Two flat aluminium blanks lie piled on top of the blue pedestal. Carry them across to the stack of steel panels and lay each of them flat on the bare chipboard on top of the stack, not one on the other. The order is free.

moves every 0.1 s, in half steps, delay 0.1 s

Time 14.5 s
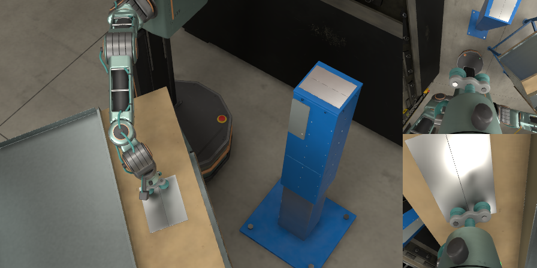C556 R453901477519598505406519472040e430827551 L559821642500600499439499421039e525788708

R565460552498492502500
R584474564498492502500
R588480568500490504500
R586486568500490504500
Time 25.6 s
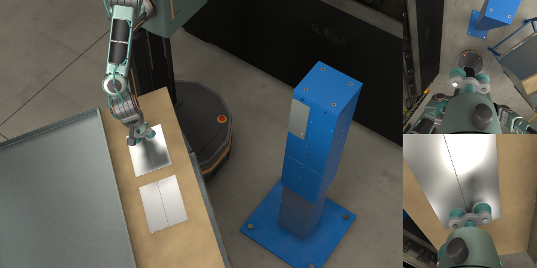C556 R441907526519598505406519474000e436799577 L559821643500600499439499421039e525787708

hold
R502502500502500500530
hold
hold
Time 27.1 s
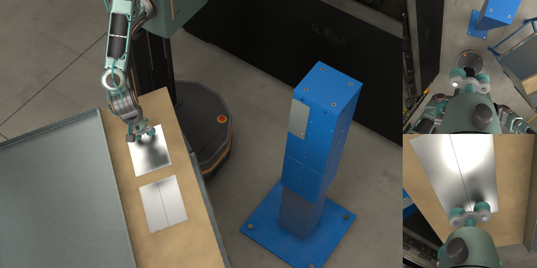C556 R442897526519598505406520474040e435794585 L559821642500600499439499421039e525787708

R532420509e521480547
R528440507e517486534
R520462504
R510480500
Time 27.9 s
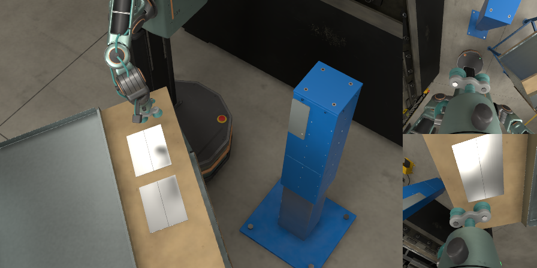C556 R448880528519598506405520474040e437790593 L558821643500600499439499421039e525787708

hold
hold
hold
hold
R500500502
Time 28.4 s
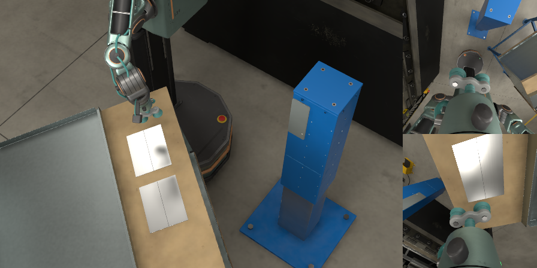C556 R448880528519598506405520474040e437790593 L559821643500600499439499421039e525787708

hold
hold
hold
hold
hold
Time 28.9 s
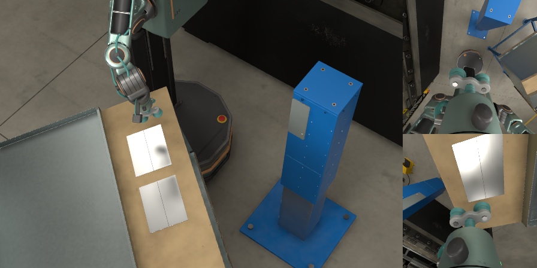C556 R448880528519598506405520474040e437790593 L559821643500600499439499421039e525787708

R500500500
hold
hold
hold
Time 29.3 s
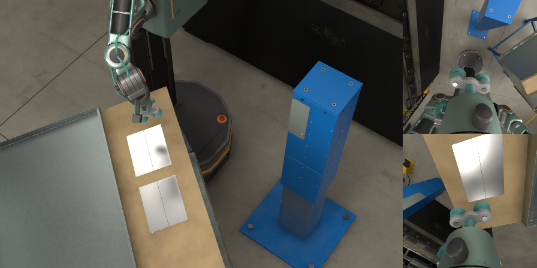C556 R448880528519598506405520474040e437790593 L559821643500600499439499421039e525787708

done
